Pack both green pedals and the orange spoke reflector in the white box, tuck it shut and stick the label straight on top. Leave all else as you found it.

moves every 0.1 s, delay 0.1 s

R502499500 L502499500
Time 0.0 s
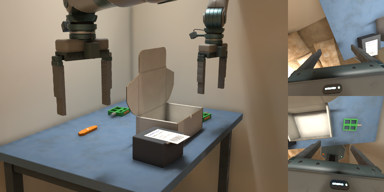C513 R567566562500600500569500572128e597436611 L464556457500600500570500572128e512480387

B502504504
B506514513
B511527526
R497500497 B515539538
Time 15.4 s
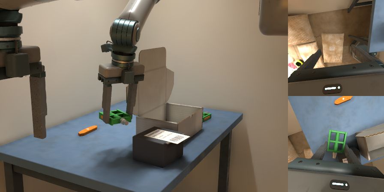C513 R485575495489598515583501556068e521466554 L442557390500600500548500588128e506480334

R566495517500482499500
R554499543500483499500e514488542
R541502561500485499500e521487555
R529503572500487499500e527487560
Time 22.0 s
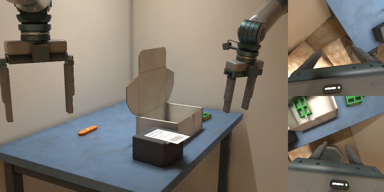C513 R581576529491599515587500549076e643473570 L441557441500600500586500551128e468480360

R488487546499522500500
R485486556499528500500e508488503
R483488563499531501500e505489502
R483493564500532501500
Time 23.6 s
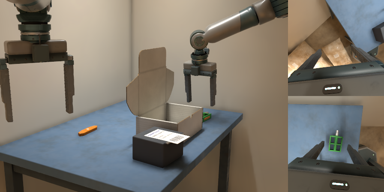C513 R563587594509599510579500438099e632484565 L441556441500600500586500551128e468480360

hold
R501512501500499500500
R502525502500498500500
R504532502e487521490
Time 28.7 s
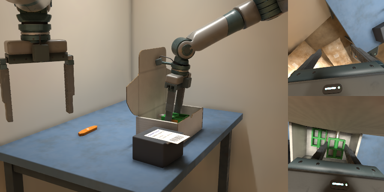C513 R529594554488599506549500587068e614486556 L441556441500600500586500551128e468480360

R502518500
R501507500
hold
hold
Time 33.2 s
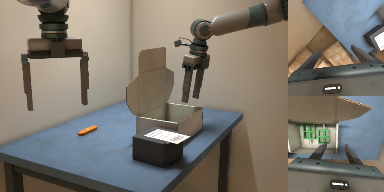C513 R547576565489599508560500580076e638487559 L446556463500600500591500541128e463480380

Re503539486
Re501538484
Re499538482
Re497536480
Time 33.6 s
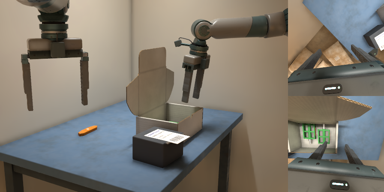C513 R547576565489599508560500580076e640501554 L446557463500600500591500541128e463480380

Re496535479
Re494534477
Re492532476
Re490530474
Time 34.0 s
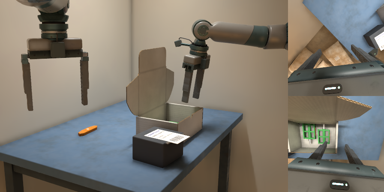C513 R547576565489599508560501580076e640513547 L446557463500600500591500541128e463480380

Re489527474
hold
hold
hold
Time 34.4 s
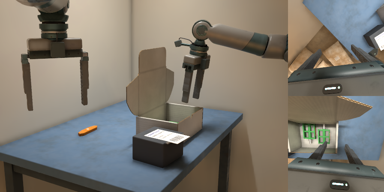C513 R547576565489599508560501580076e637523539 L446556463500600500591500541128e463480380

hold
R500496505501495504486 L501504513502504500460
R497493512501489508500 L501510528505509500460
R495489520502482513500 L501517547508515500460
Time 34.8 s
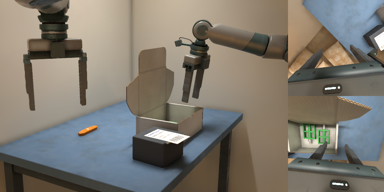C513 R547575566486599508557501582063e637523539 L446557465501600501592499538104e463481380

R493487524502477516500 L501521558510518500468
R493486526502475518500 L502523565512520500500
R493485526502474519500 L502524567513521500500
R493484526503474519500 L502524567513522501500
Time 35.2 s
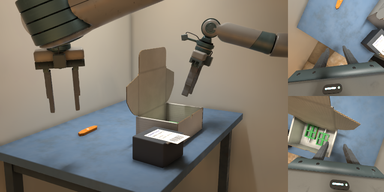C513 R544572574467594504532507595062e645523543 L446565485503599512598494517057e465498392

R494483525503474519500 L501523567513522501500
R494483524503475519500 L501523566513522501500
R494481522503475519500 L501523566513522500500
R493478519503475519500 L502524566513522501500
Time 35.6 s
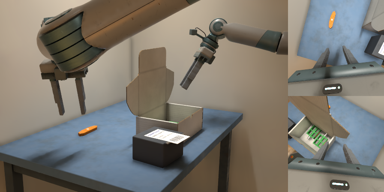C513 R542566583447584493499508600062e652520546 L446574509509596526599493489057e469510409

R492475515503475518500 L502523566513521501500
R493478510502480515500 L502523566513521501500
R495483505502486511500 L502522563513520501500
R498490501501492506500 L502518550510516501500
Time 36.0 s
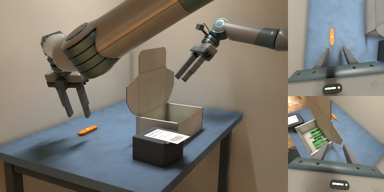C513 R539559589435573478470502595062e650516549 L447583533519591536592496462057e474516430

L502512534507511501500
R501497499 L501505517
hold
L501499500501500501500
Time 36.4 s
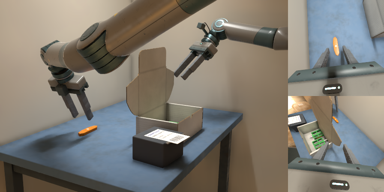C513 R538557589433570475466500594062e648515549 L447587545524588540587499450057e479516446

hold
hold
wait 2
R502499499 L502498499
R503500499 L503497498
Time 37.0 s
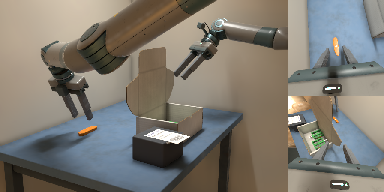C513 R538557589433571476466500594062e648515549 L447587545523588541587500450057e479516446

hold
hold
hold
L504510503500498500500
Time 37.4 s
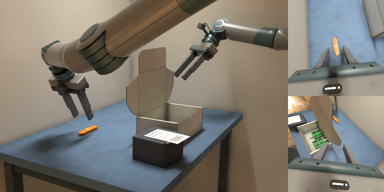C513 R539557589433571476466500594062e648515549 L448587544523588541587500450057e479516446

L507521507500496500500
L509528509500496500500
L508526509
L507522509
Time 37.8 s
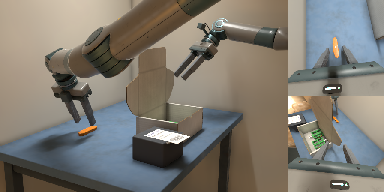C513 R539558589433571476466500594062e648515549 L449594547522588542588500453057e481518448

L507518508
L505511505
hold
hold
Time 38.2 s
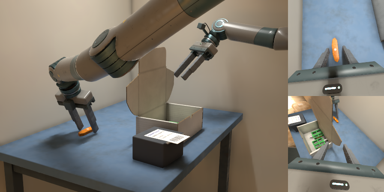C513 R538558589433571476466500594062e648515549 L451601550522588542589500454057e485519454

L502498500500499501460
L502498499500499500460
L502498499500500500467
L501498499500500500500
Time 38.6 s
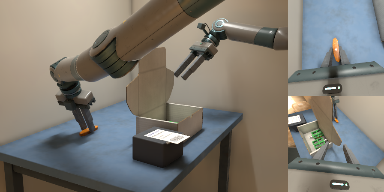C513 R538558589433571476466500594062e648515549 L451601550522588542589500454026e485520454

L501495498500500500490
L496478490500500500490
L493462482500500500490
L493464482
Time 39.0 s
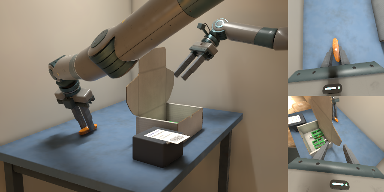C513 R538558589433571476466500594062e648515549 L450597548522588542589500454025e484519453

L498479489
hold
L502498500500500500500
hold
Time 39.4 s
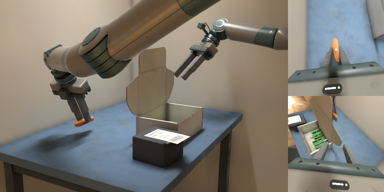C513 R539557589433571476466500594062e648515549 L448590545522588542589500454025e480518446

hold
hold
hold
hold
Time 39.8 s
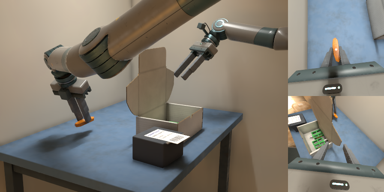C513 R538557589433571476466500594062e648515549 L449590545522588542589500454025e480518445

hold
hold
L509494483
L517490464
L525486444
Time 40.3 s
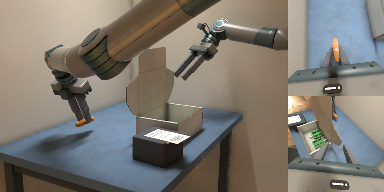C513 R538558589433570476466500594062e648515549 L450590542521589541589500454025e480519444

L531484435501501499500e488502420
L539483433
L547482437500502499500
L556482445
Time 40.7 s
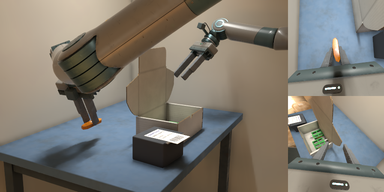C513 R538557589433571476466500594062e648515549 L460585520520588542589501454025e475521415

L562482452500502499500
L568482460500502498500
L572482468
L575483481500502499500
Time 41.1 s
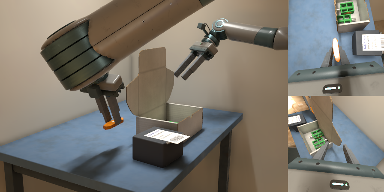C513 R539557589433570476466500594062e648515549 L481579504521588542588501453025e474515392

R501499500 L577485495
L573488517500502499500
L565491536e521544549
L553495554
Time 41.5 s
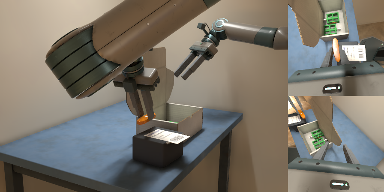C513 R538557589433571476466500594062e648515549 L507574503522588542587501452025e477518390

L544497565500501500500
L536499570500501500500
L532501570500501500500
L528511563
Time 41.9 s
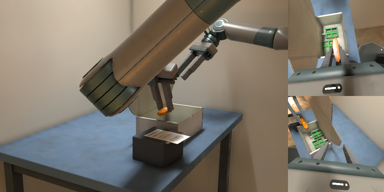C513 R538558589433571476466500594062e648515549 L522574526524588540587500450025e485532415

L523522553
L515536533
L507544515
L502542502
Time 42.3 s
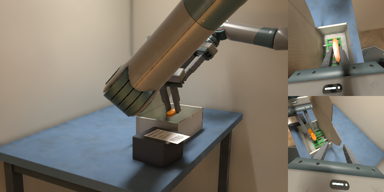C513 R539558589433570476466500594062e648515549 L530583544524588540586499450025e495538434

L500534498
L499520497
L500509498
hold
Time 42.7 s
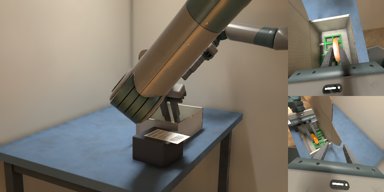C513 R538558589433571476466500594062e648515549 L530594544524588541587500450025e498542433

hold
hold
L501499499500500500514
hold
hold
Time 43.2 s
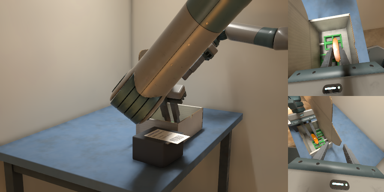C513 R538558589433571476466500594062e648515549 L530594543524588541587500450034e498542432

L501499500
L501495500
L501478500
L500458498
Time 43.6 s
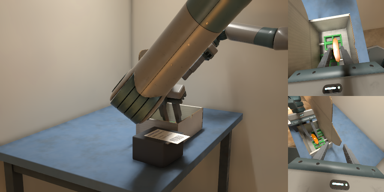C513 R538558589433571476466500594062e648515549 L530594544524588541587500450039e498542432

L497445493501498500500
L492444484502494500523
L484454469505488499500e486494466
L476465455508482499500e488498443
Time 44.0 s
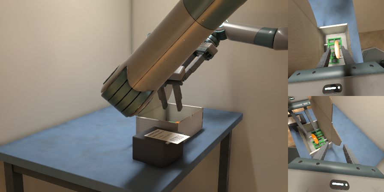C513 R538558589433570476466500594062e648515549 L528576541522587543589501454060e493538432

L470474445509479498500e491498425
L467477442510477498500
L464478444510476498500
L460478448511476498500
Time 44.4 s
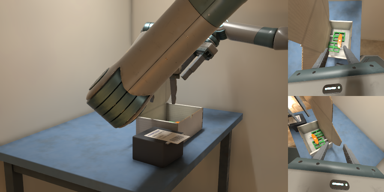C513 R538557589433571476466500594062e648515549 L517566522511581557598502478062e489536409

L451477459511475499500
L445478471510476499500
L453484490508480499500
L468491504506486499500
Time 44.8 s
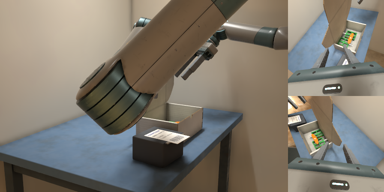C513 R539557589433571476466500594062e648514549 L499558509494574568600501508062e489531384

L485496509504492500500
hold
hold
hold
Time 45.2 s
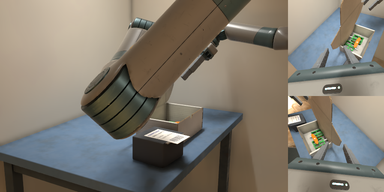C513 R538558590433570476466500594062e648514549 L493557511488571570599500517062e491533383

hold
R491510496 L499511511
R481521493 L497522522
R476527490 L495528528499500500500
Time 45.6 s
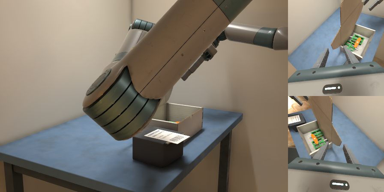C513 R537559589433570476466500594062e647514549 L493559513488570570599500517062e492533383

R477525491500501500492 L495525526500500500492
R481521492 L497521521
R485517492 L500518517
R492510491 L503511511
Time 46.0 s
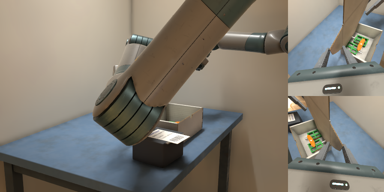C513 R528569586433570475466501594054e638515545 L491568522488571570599500517054e495539391

R499504491501500500479 L507505506500500500479
R505500489 L512500502
R507500486500500500484 L516498501500500500484
R507499484 L517498502
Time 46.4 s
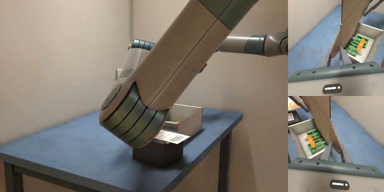C513 R528571583433571476466500594021e637517544 L494571524488571570599499517021e497541394

R507499485500501500491 L516498502500498501481
R506499487500508500482 L513498503500492500500
R505500492500516500500 L510499502500484500500
R503499493499521500500 L508499502501479500500
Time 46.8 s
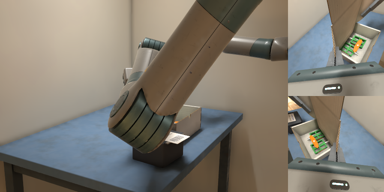C513 R529571579432571480471499596002e643522542 L498571525484572568597501522002e501544397

R502498493499522500500 L508499502502477500500
R501498493499523500500 L507499503502477500500
R501499493499523500500 L506499503501477500500
R500499494499523500500 L505499503501477500500
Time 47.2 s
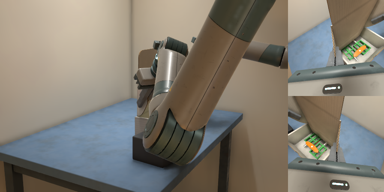C513 R530570577429571500500499600002e652531538 L500571525465571561587501549002e516555405

R500500494499522500500 L505499503502477500500
R500499494500522502500 L505500503502477501500
R501500494500522503500 L505500503503478503500
R501500494501522505500 L506501502504478505500
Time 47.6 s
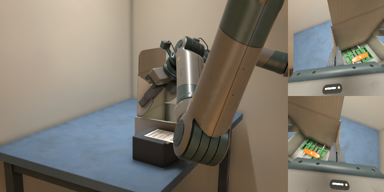C513 R530571575431569521528499596002e653539530 L501571526449570549570501572002e532561416

R502501494502521507500 L506501502505479506500
R503502493503518510500 L506503500508481509500
R504503493505515514500 L507504499510485513500
R505505494508510517500 L507506497512490517500
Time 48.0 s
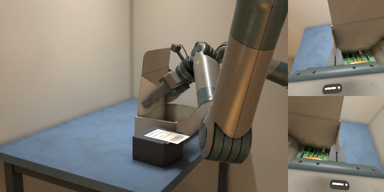C513 R530572573432562540551500586002e652548516 L503571527432563539549500587002e546564424

R506506495509506519500 L507507496512494519500e514504479
R507506495510502520500 L507508495512497520500e507502476
R507507496511501520500 L507509496512499521500e503501478
R507508497512501520500 L506509496512500521500e501501482
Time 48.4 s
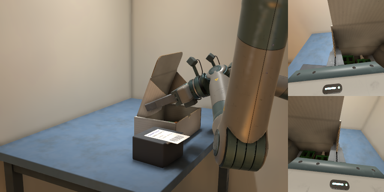C513 R532574572423539551557504582002e658557501 L505574526418540540543497590002e553565418

R507508496511501519500 L506509496511500520500e499500487
R505505497507500513500 L505507497507500514500
hold
hold
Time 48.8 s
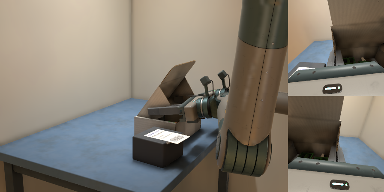C513 R533577571418516555556505583002e661561490 L507576526412517544544495590002e553565412

hold
hold
R501499499500500500518
hold
hold
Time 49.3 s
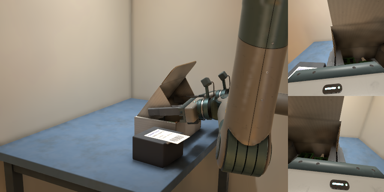C513 R534577571418515555556505583002e661562489 L507576526412516544544495590002e553565412

L500500498500500500500
R505499496
R511497492
R523495484
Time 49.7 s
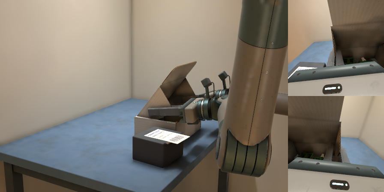C513 R534577571418515555556505583020e662562489 L507576526412516544544495590002e552565412

R537492476
R547490469
R551488466
R543480466504496497540 L500500499
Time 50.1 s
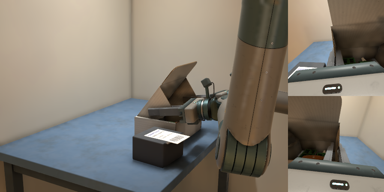C513 R545575563418516555556505583020e673564483 L507577525412516545545495589002e552565411

R528467467509490491540
R512454469514484486540
R502448470517481482513
R497448472518479481500
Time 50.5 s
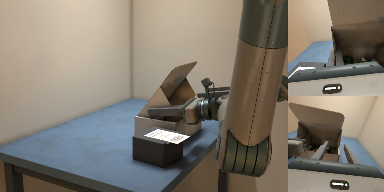C513 R556565551415519548548494587069e691561485 L507576525412516545544495589002e552565412

R494449474518479480500
R490450477518478480500
R486452480518478480500
R481454485518478480500
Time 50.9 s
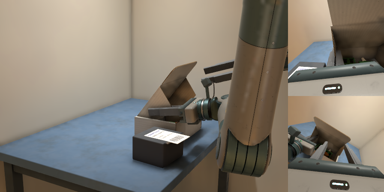C513 R554547542411531532521466592072e696549514 L507576525412516545544495590002e552565412

R476457489519478480500
R470459494519478480500
R465462498518478480500
R462467501518479480500
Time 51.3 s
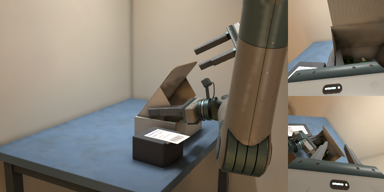C513 R547532538414547518488445583072e683528542 L507576525412516544544495590002e552565412

R461473502518479480500
R462487502518479480500
R463504503518479480500
R468517502516482482500
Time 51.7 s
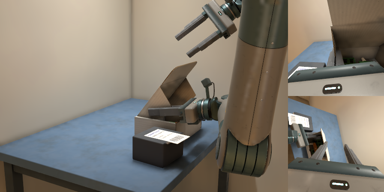C513 R533523539424564510454436562072e662502559 L507577525412516544544495590002e552565412

R476521501512486487500
R486516500507492492500 L500500499
R494509500503496496500
R499502499
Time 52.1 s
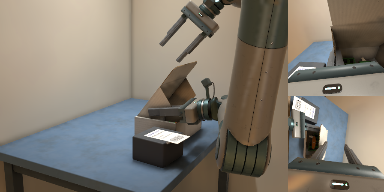C513 R523529540435576507433438541072e647491560 L507577525412516545544495589002e552565412

hold
hold
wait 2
R499499499
hold
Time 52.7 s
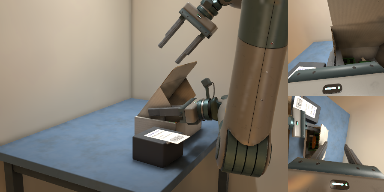C513 R523530540436576507432439540072e646491560 L507577525412516545544495589002e552565411

hold
hold
R513512491499500497500
R525525484497501494500
